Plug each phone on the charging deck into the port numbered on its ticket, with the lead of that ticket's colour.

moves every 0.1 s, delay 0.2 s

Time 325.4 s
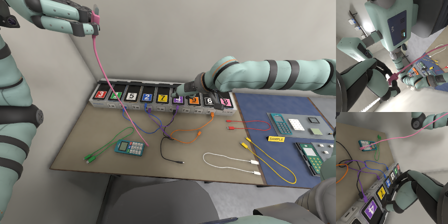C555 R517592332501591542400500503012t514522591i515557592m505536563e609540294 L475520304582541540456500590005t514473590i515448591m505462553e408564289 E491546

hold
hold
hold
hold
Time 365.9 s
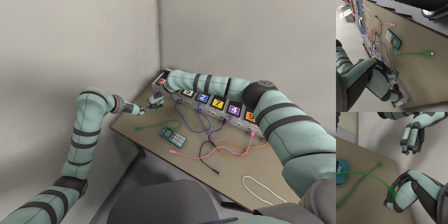C555 R488627346499599510401501488005t515527590i515551591m505537553e572566311 L469610334495568573407471521018t514482590i514439591m505464562e425615257 E491546

R510504524500529500500 L533516529507514508500e504480527
R508506523501522500500 L526518528506511506500e505481523
R506508522501515500500 L519519527505508504500e506483520
R504509520500509500500 L512517523503505501500e505486516
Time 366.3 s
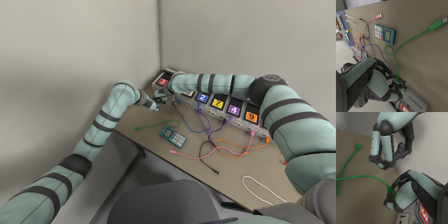C555 R493629357504599510407500536005t515527590i515551591m505537553e573562311 L485617348503562579420455539018t514482590i514439591m505464562e428606270 E491546

R502508516 L507515518502502500500e506490511
R501505511 L504511513e506492508
R501503506 L502506507e503494506
R501500503 L500502502
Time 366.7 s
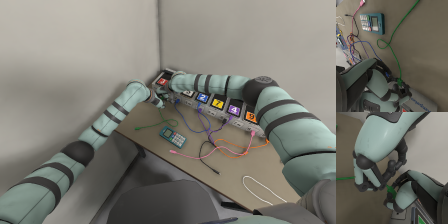C555 R496634366505599509413500549005t515527590i515551591m505537553e569564311 L491626358507558581425450543018t514482590i514439591m505464562e430600277 E491546

hold
L500498499
hold
L500498499
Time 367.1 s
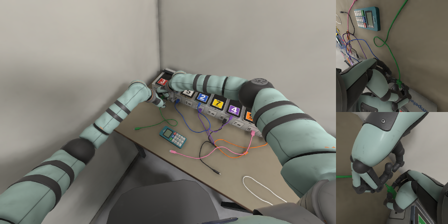C555 R496635369506599509413500549005t515527590i515551591m505537553e568565311 L492628361508558581425450543018t514482590i514439591m505464562e431599278 E491546

hold
R499499498 L499498499
R498499498
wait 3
R505500500501500499500
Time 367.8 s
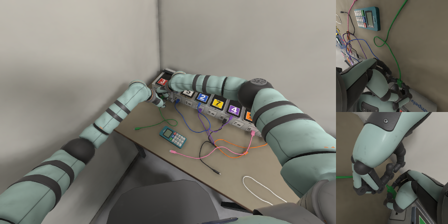C555 R495635369506599509413500549005t515527590i515551591m505537553e568566311 L492628361508558581425450543018t514482590i514439591m505464562e431599278 E491546

R511502502503500499500
R513503502503500499500
R512503502502500498500 L501499500
R508502503 L502500502
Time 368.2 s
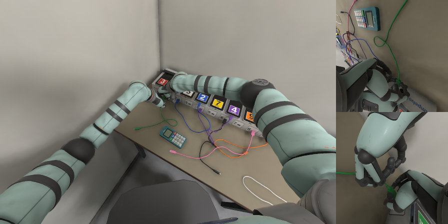C555 R498636370507599512413500549005t515527590i515551591m505537553e569566311 L492628361508558581425450543018t514482590i514439591m505464562e431599278 E491546

R504501503 L502501503e501493506
R502501502501500500500 L502501504e500491507
R501500500501499500500 L502501504e502492507
R501499500500492500500 L503502504e505494506
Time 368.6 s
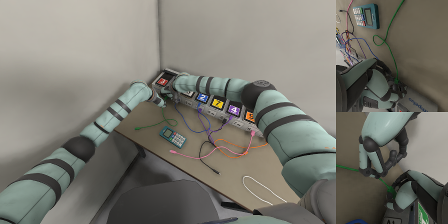C555 R502638372508599513413501549005t515527590i515551591m505537553e570567311 L493628362508558581425450543018t514482590i514439591m505464562e431597279 E491546

R500499500500489500500 L503502504
R500499499500506500500 L503502504
R501498499500521500500e496485505 L502501504
R501497499500507500500 L501500502
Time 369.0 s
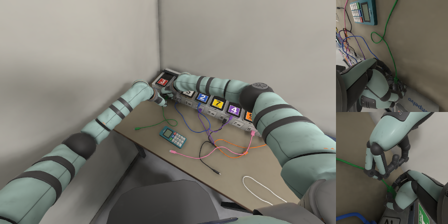C555 R502638372507599514409501542005t515527590i515551591m505537553e570569310 L494630364508558581425450543018t514482590i514439591m505464562e432595281 E491546

R501498499500487500500 L501499501
R501498500501490500500
R501498500501502500500
R501498500500505500500
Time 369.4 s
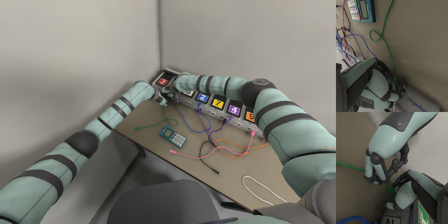C555 R502638372508599514411501545005t515527590i515551591m505537553e570566311 L495631366508558581425450543018t514482590i514439591m505464562e434594282 E491546

hold
hold
hold
Rt500510495i502489495 L504503500t500494500i500505500
Rt499511494i502489494 L508508502t501489500i501511500
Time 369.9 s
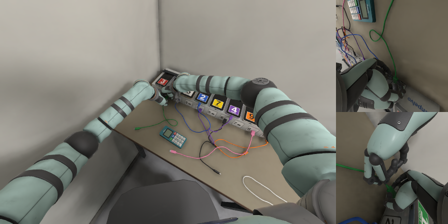C555 R502638373508599514413500549005t515527590i515551591m505537553e570565311 L495631366508558581425450543018t514482590i514439591m505464562e434594282 E491546

Rt500512494i503488494m500501499 L511510504t501489500i501512500
L511510505t500494500i500503500
Ri502488494 L508509504t500501499i500501499
L504507503t500506500i500502501
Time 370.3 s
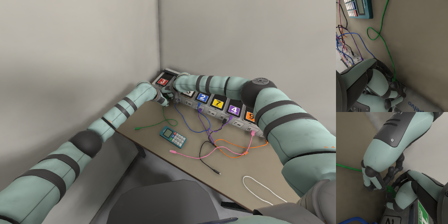C555 R502638373508599514413501549005t515527590i516551591m505538553e569565312 L498634367508558581425450543006t514474591i515447592m505464562e438594283 E491546

Ri496490494 L501504502t500501500
Lt500498500
hold
Rt502513494i500487492 Lt500496500
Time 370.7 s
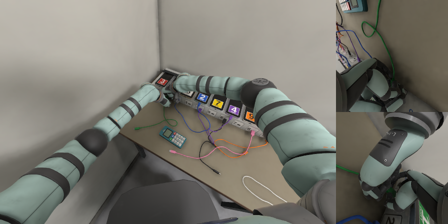C555 R502639373508599514413500549005t514527590i520550592m505538552e569565311 L500638369508558581425450543005t514475590i516453589m505464562e442593284 E491546

Lt500498499i500501501
Lt501495498i501505498m500500498
Lt500498500i500499500m500500501
L500498500t500499501m500500501
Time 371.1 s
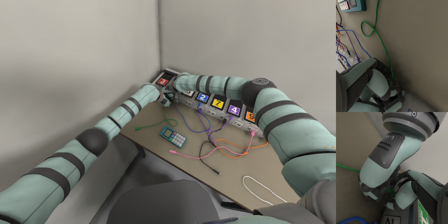C555 R503638373508599514413500549005t515527591i519550592m505538552e569565311 L500638369508558581425450543001t514471590i515452592m505464562e443592284 E491546

L500498502
L502497504
L504497506
R499499500 L505497507t497503502
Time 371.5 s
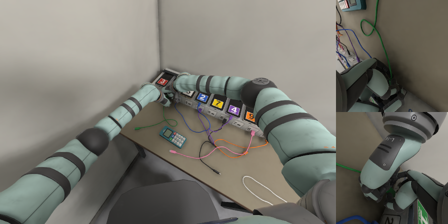C555 R503638373508599514413500549005t515526591i521550592m505538552e569565312 L500638370508558581425450543000t516468590i515451592m505464563e443592284 E491546

R499499500t503514493 L505497507t496504503
R499499500 L505497508t496504503
R499499501 L505497507t496499501i500505498m500500498
R499499501t505515493 Lt497495499i501509496m500500497
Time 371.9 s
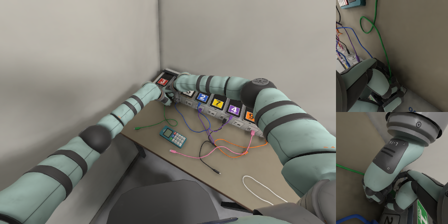C555 R503638374509599514413501549005t513526591i520549592m505538552e569565312 L502638372507558581425449543000t518467588i516451591m505464563e446590286 E491546

Lt498492497i502511494
Li502510495m500500497
L503496503i501508497m500500497
L502496500t497495500i500507498
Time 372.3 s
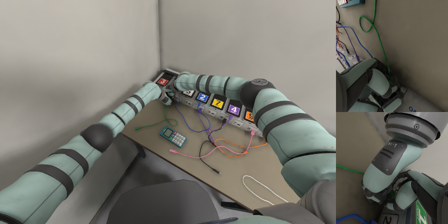C555 R503638375508599514413501549005t514526591i520549591m505538552e569566312 L502638373507558581425449543000t519465586i516454589m505464560e448589287 E491546

L501496500t497496500i500506498m500500497
Lt497497500i501504499
L502497501t497499500i501503499m500500497
Lt496500501i500502500
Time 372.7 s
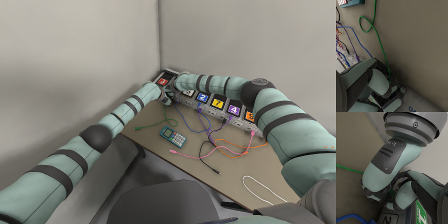C555 R503638374508599514413500549005t515526591i520549591m505538552e569566312 L502638372508558581425449543000t519464587i516455590m505464557e446590286 E491546

Rt504515493 Li500501500
L501498500t496504502i499497501m500500501
L500498500t495512503i498489502m500500504
L500498499t496515503i498485502m500500505
L500497499t495517504i498487501m500500504
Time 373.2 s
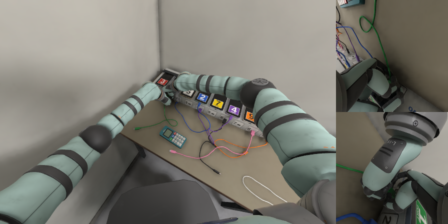C555 R503638374508599514413500549005t516526591i520548591m505538552e569566312 L502638372508558581425450543000t518465588i516454590m505464555e446590285 E491546

R500498497 L498494497t495517503m500500505
L495490494t494516502
L490486490t495513500
R500498496501500499500 L484482488t496511500
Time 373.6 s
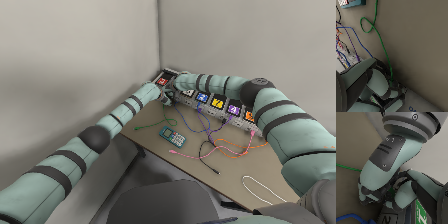C555 R503638374508599513413500550004t517527591i520549591m505538552e569565311 L501637371508558581425450543013t515478590i514440592m505464561e445591285 E491546

Rt504514493i498487492 L484484488
L488489490t502497500
L494493494t503494500
Rt504513493i502489494 Lt503493500
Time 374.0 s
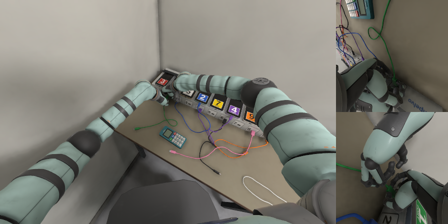C555 R503638374509599514413501550004t516528591i517550592m505538552e569565311 L496632366508557581425450543025t511489591i514439592m505464562e436594282 E491546

L500498498t501496500
hold
L500499499t499500500i500503500
R501497499t503514493i503487493 L504502501t500495500i501509500
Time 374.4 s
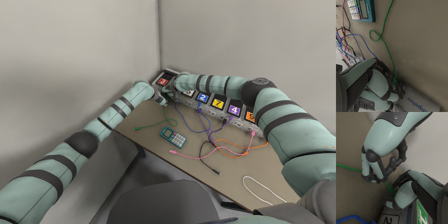C555 R503638373509599514413501549004t517528590i515550592m505538552e569565311 L495631366508558581425450543019t514483591i514439592m505464562e434594282 E491546

L509506503t501489500i502512500
L512509505500500500500t501489500i501505500
L513510505t501491500i501505500
L509509504t500501499i500502499
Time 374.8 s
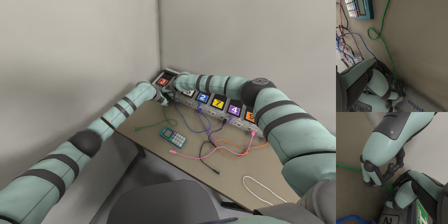C555 R503638374509599514413501549004t517528590i515551592m505538552e569565311 L497633367508558581425450543008t514477591i515448592m505464562e437594282 E491546

L505507503t500502498i501507497m500500499
L502503501t500503500i500502500m500499500
Lt500498500
L499498499t500497501
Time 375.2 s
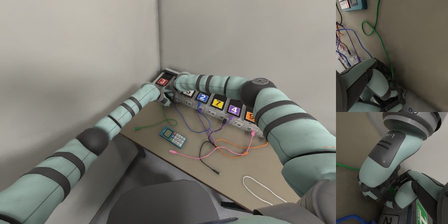C555 R503638374509599514413501549004t517528590i515551592m505538552e569565311 L501638370508558581425450543003t515474590i516453591m505464562e443592284 E491546

Lt500499500i500501500
Lt501494497i501507496m500500499
Lt500497500i500499500m500501500
hold
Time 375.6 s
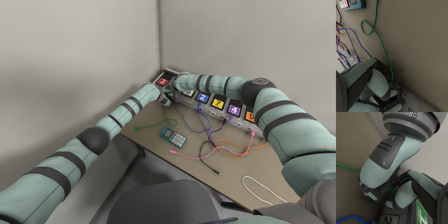C555 R503638374509599514413501549004t517528590i515551592m505538552e569565311 L501638370508558581425450543002t515472591i516453592m505463562e444592284 E491546

L501498499t500498501m500500501
Rt502513493i503486491 L503498501
L504498504
L505497505t499498500
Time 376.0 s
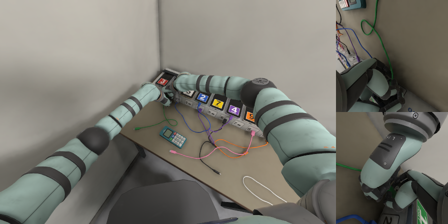C555 R503638374509599514413501549004t517528590i515551592m505538552e569565311 L501638370508558581425450543000t515470591i516452592m505464562e444591284 E491546

R502497500 L506496505
R502497501 L506497505
R502497501 L505497505t496500501
R502497502 Lt496501501i500501500
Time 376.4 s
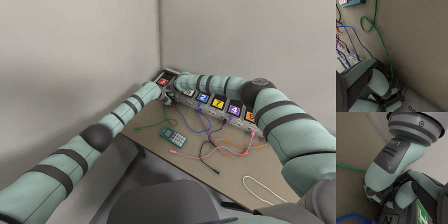C555 R504638374509599514413501549004t516528590i515550592m505538552e570565312 L502638372508558581425450543000t518469589i516451592m505463563e447589286 E491546

Lt497497499i500505498m500500498
Lt498493497i501510495m500500497
Lt498489495i502512493
R503498501 Lm500500497
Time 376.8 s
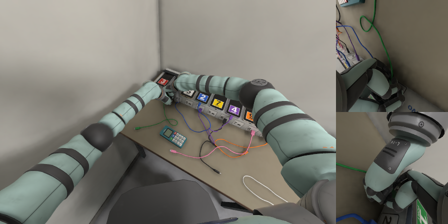C555 R504638375509599514413501549004t516528590i515550592m505538552e569566312 L502638373508558581425450543000t518468588i516452591m505463562e448588287 E491546

R502498501500500501500 Li502510495m500500497
R501497499 L505495500t498492497i501509496
R500497497 L504495497t498493498i501508497m500500497
R500498497 Li500506497
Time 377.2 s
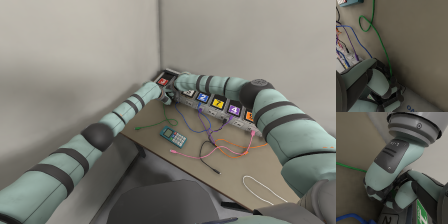C555 R504638375508599514413501549004t517528590i515550592m505538552e570566312 L502638373508558581425450543000t518466587i516454589m505463558e449588287 E491546

Rt501514494 Lt497495499i498503498m500500497
Lt498497500i499502499
L504495499t498498501i500501500m500500498
Lt498499501
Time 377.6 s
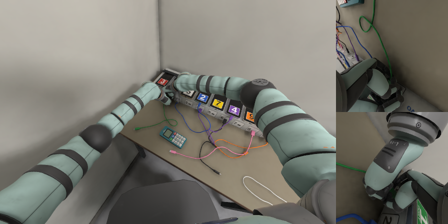C555 R503638374508599514413500549004t516528590i515550592m505538552e570566311 L501638372508558581425450543000t517467588i516456590m506463555e447589285 E491546

L503497499t498503501i499497500m500500501
L501498499500500500500t497509502i498489501m500500505
L500498499t497513503i498484501m500501507
Lt497513502m500500504
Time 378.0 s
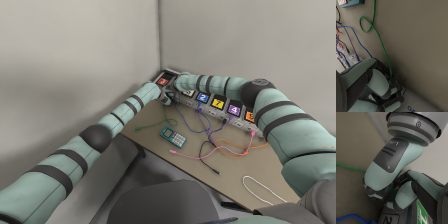C555 R503638374508599514413500549004t515528590i515550592m505538552e570566311 L502638372508558581425450543000t517468589i516455590m506463554e447589285 E491546

R500498498 L498495497t497514502m500500505
L496491493t497510501
Rt502509496i502490494 L491486488
Rt501505498i501493496 L487483486
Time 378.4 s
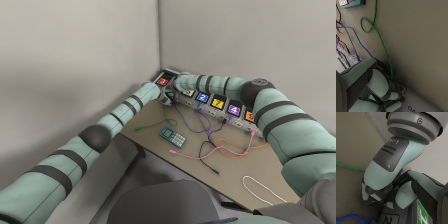C555 R503638374508599514413500549004t515528590i515550592m505538552e569566311 L501637371508558581425450543017t514481591i514440592m506464561e445590285 E491546

L486485487t500498500
L488488490
Rt501506498 L494492494t501497500
L498497498
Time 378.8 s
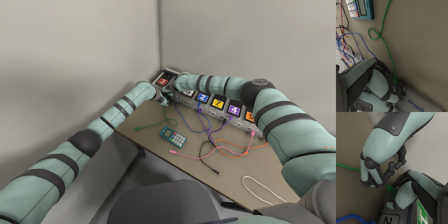C555 R503638374508599514413500549005t515527591i515550592m505538552e569566311 L496632366508558581425450543020t513484591i514439592m506464563e436594282 E491546

hold
hold
hold
Le510506496
Le519512491
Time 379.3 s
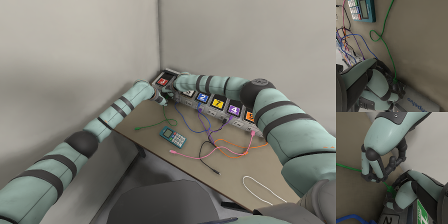C555 R503638374508599514413500549005t515527591i515550592m505538552e569566311 L495631366508558581425450543018t514482591i514439592m506464563e434594282 E491546

Le523513490
L500498498e524511490
Le522508492
hold
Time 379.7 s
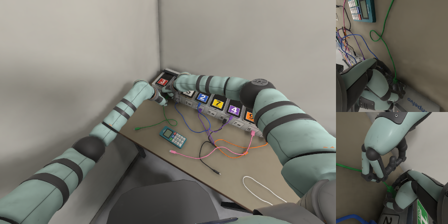C555 R503638374508599514413500549005t515527591i515550592m505538552e569566311 L495631366508558581425450543018t514482591i514439592m506464563e440599279 E491546

hold
Rt501508497i502492495
hold
Rt501506498i501493496
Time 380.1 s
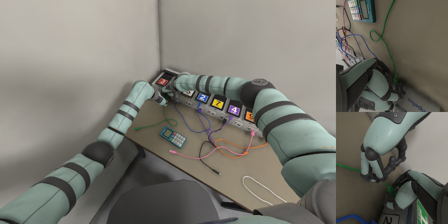C555 R503638374508599514413500549005t515527591i515550591m505538552e569566311 L495631366508558581425450543018t514482591i514439592m506464563e446601276 E491546

Rt500504499i500495498 L499497498t500496500i500504500
Rt500501500i500499500 L498496497t500498499i500503499m500500499
Rt500499500i500501500 L497493495t500500499i500501500m499500500e494500501
Rt500498500i500501500 L496490492t500499500i500501500e487500501
Rt500498499i500502499 L494486488t500495499i501506498m500500499e480500500
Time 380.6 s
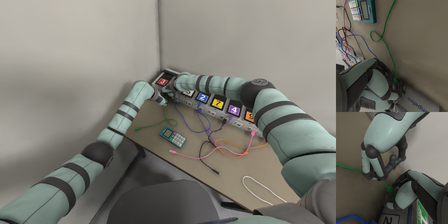C555 R503638374508599514413500549006t515526591i515551592m505538552e569566311 L494630365508558581425450543014t514480590i514442591m506464562e445601276 E491546

Rt500497500i500502500 L490481483t500498500i500501500m501500500e472499499
R500497498t500495500i499506499m500499503 L487477477t501496499i501504499m500500499e464497499
R499494498t500497500i499505500m500500505 L485474472t500501501i499498501m500500501e460494498
R498489496m500500505 L484472470
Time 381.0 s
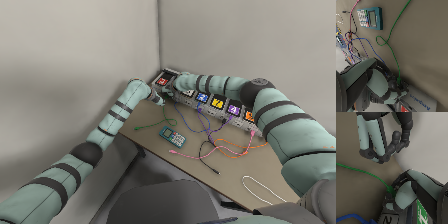C555 R503638374508599514413500549009t515524591i515553592m505538552e569566311 L491624359507558581425450542011t514477590i515445591m505464562e437602276 E491546

R497482493m500500505 L485473472
R495476489m500499504e504481503 L487478477i500499500
R493469485m500499504 L491484484
R490464481m500499503 L495489490
